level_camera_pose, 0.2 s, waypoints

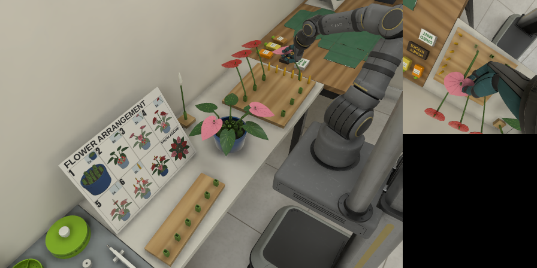R 287 765 1125, -54 42 73, 29 90 -31, 0, tips 13 34 104, 18 44 104, 2 44 104. Base. Camera 980, -5 74 67, 100 7 0
R572691531446542573529590469000t500500500i500500500m500500500 B500500500

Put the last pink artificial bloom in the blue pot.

R556682531455543578527590465000t500507498i500495498m501498499
